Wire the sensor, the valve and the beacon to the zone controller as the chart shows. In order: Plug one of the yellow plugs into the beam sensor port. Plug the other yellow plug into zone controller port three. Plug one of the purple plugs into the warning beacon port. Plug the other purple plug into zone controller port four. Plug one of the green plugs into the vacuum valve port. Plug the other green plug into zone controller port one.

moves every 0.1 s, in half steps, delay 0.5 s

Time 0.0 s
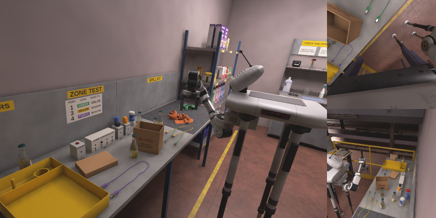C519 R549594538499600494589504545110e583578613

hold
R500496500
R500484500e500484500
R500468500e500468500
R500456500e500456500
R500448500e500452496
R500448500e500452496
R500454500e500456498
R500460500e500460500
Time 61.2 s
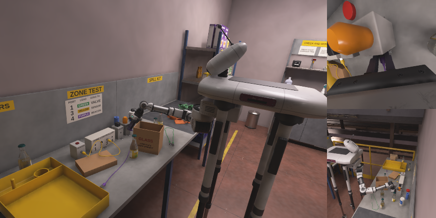C519 R443660583455587480547542578018e557623591

R500504500
hold
hold
R502504498500500500514
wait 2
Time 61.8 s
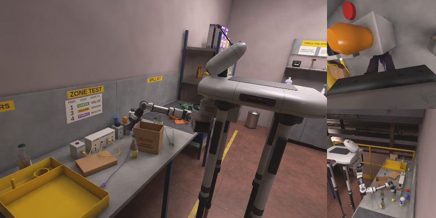C519 R443660583455587480547542578018e557623591

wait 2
R500500500
R502494502
R506486504
R519462509498502498500
R535430515498506498500
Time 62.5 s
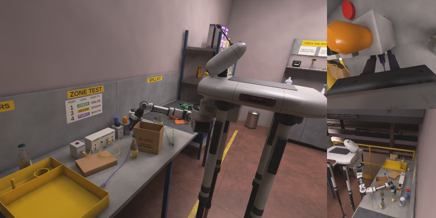C519 R443661583455587480547542578032e557623591

R548406518494516494500
R553398516489530489500
R548398502487546483500
R543404483486558479500
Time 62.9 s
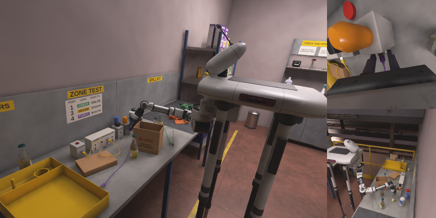C519 R444659583455587480547542578032e558622591

R533418457490568477500
R521438434494574478500
R506458417499576482500
R495476410499578488500
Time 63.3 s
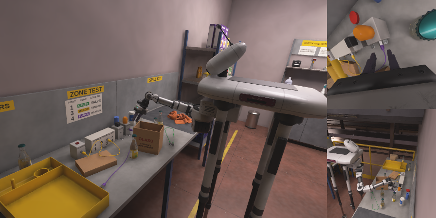C519 R454639586457589482561543566032e564613593

R489488405495580492500
R484496401492580499500
R482498399486578503500
R482498395481576507500
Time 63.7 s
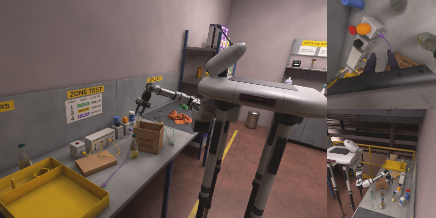C519 R460625578465593494588535531032e565595593

R482498393475576510500
R482498393471576510500
R482500395469576510500
R480500395469576508500
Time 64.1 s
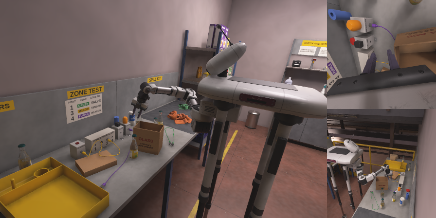C519 R458622556473596510591529470032e554580590

R480500393468576506500e429492469
R482498393468576504500e420516470
R482498393468578504500e421514466
R482498395468578502500
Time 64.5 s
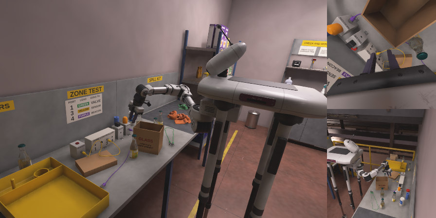C519 R454621536473596509564525428032e541573585

R482500393468576500500
R484500393466574499500e428512451
R484500393463574495500e426528451
R484504393459574489500e434522449
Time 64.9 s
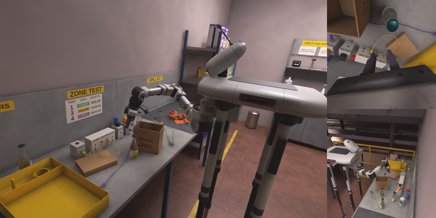C519 R450621514472596503515507401032e526572579

R484510393459574485500e442512446
R484520395460574481500e446516446
R484534401464572477500
R485548409468572472500
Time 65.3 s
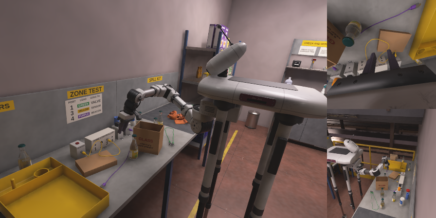C519 R446621489472596495455482413032e510572569

R488562417472570470500e458520447
R486578425478566472500e462524451
R485592437484556475500
R486606449491542483500e469538458
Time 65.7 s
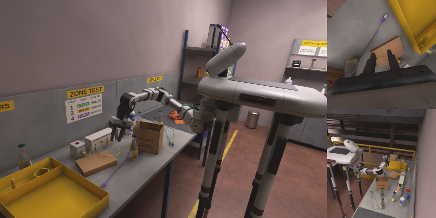C519 R443624466478596482415472456032e497575558

R489602461495526490500e479502455
R490584473498512496500e487476457
R493556483498504500500e494476470
R495534490e495490480
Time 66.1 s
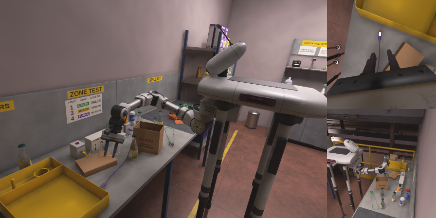C519 R439638449487595473401488507032e488580546

R498518496e497498492
hold
hold
hold
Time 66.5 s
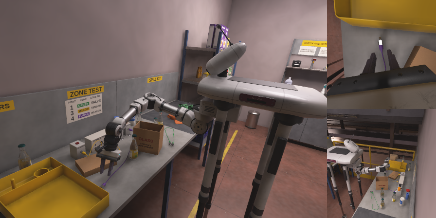C519 R437658442489595472403496524032e482582536

hold
hold
R502514494500504500491e505442463
R499528490500508500500e509408433
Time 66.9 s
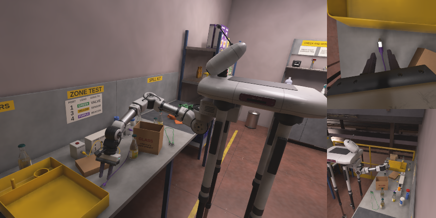C519 R436661441489595472403496524032e482581534

R497536486500512500500e508416421
R495540488500510500500e505446427
R495532492500506500500e502472450
R498520496
R500508498
hold
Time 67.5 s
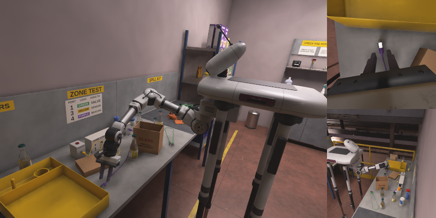C519 R437664440488595472404496527023e483571527

hold
R500500500500500500477
hold
hold
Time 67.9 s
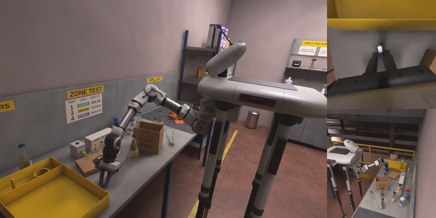C519 R436671438487595473405496532023e483565517

hold
hold
hold
hold
hold
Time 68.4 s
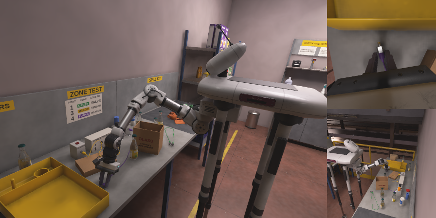C519 R436671438487595473405496532019e483565516

R500490500
R500474500500498502500
R501442508502490504500e513488533
R500416522507478508500e513500563
R497416540515454517500e512518581
R496432552522430524500e508538584
R494450559528418530500e506558582
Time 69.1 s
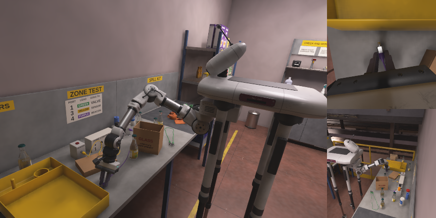C519 R436670438487595473405496532018e483565517

R495462563532416532500e507558572
R495472565534416529500e516526555
R495478567536414525500e518518547
R495484569538414521500e522512547
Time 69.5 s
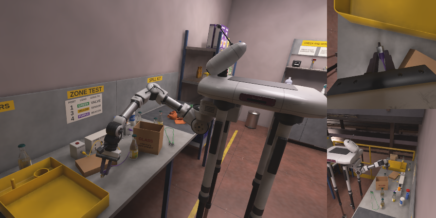C519 R436654444484596476401485507018e486564528

R495490571537414517500
R497494570535412513500
R499494568535410509500
R499494568535410507500
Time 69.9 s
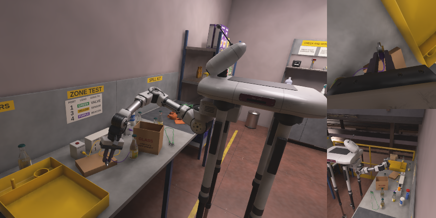C519 R435646457475596486422471444018e488573543

R497496570535412505500
R499496570534412503500
R499496570534412503500
R499496570534410501500
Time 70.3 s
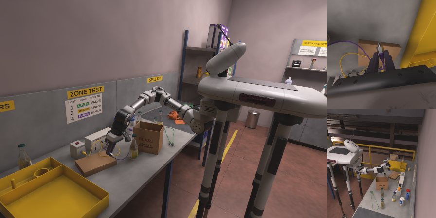C519 R434644472470595492476484404018e493574552

R499496570534410501500
R499496570534410499500
R499496570534412499500
R499496570534412497500
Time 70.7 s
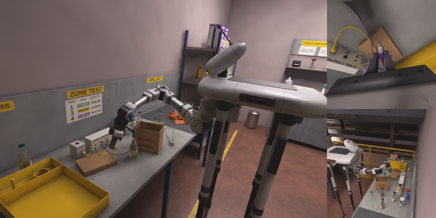C519 R434643486470595496539509408018e501573560

R499498568534410495500
R497502568532410494500
R495506569532410494500
R495510571534410495500
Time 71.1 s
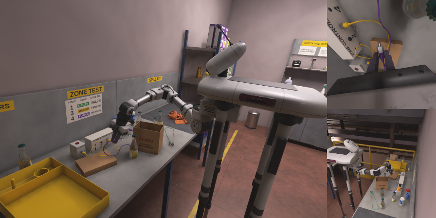C519 R434642499470595499582525448018e508573568

R493518571534412495500
R488534575532420496500
R483552573528430496500
R482562556518456499500
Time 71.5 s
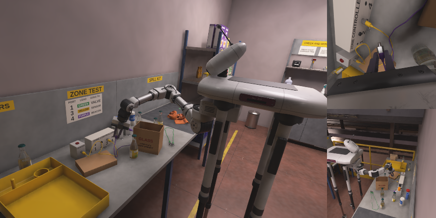C519 R434642514472596502595528514018e515573573

R485560535508482499500
R487542517
R492524507
R496510500
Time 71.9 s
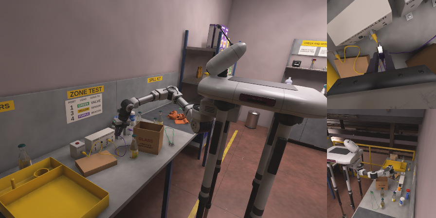C519 R432646529472596507568515572018e519576577

hold
hold
hold
hold
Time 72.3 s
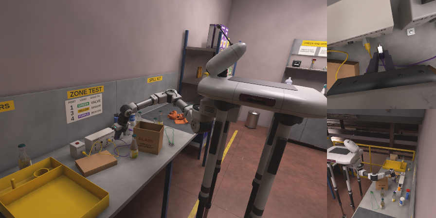C519 R429658538471595508552508585018e519582579

R500500502500498500500
R498502506
R497502510
R497504510
R497504510
R497504510
R497502512
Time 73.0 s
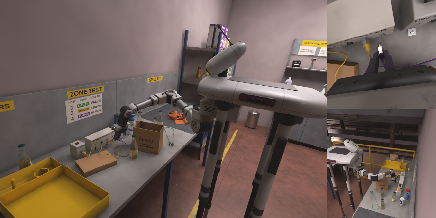C519 R428659538471595508552508585018e519583579

R497504512
R495506508
R492506507500498500500
R492506505
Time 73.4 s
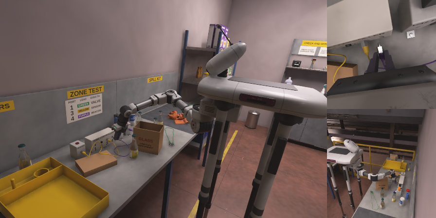C519 R428660540471595508551508585018e519584579

R492504505
R490500505
R490498505
R488498507
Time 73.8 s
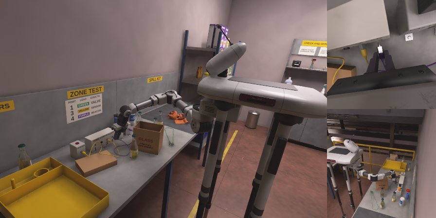C519 R427660542471595508551508585018e520585580

R485498509
R481500511
R479500514
R477500514
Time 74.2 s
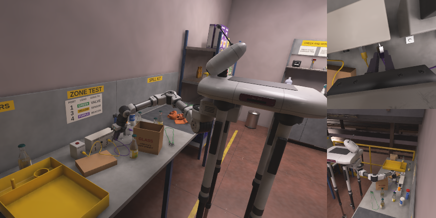C519 R425661543471596507551508586016e519585580

R473500516
R498504500500500500500
hold
hold
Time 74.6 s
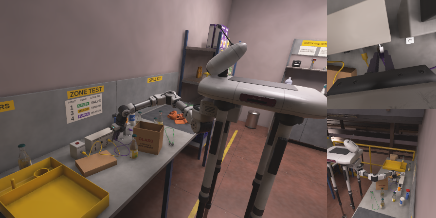C519 R425661543473596507550508586016e518586579

hold
hold
hold
R504504498
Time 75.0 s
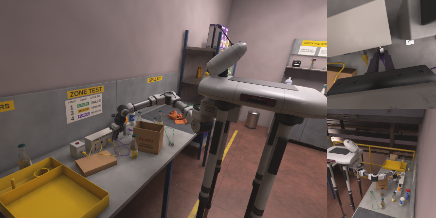C519 R424661544474596506551508586016e517586579

R506504496
hold
hold
R508504495500500500500
R508504495502500502500
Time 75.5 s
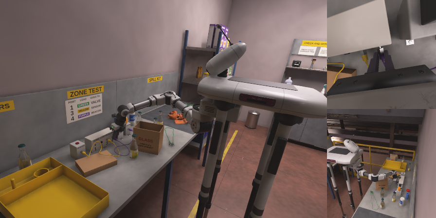C519 R424661544474596507551508586016e517586579

R504504496502498502500
R500504498
R496504502
R492504505
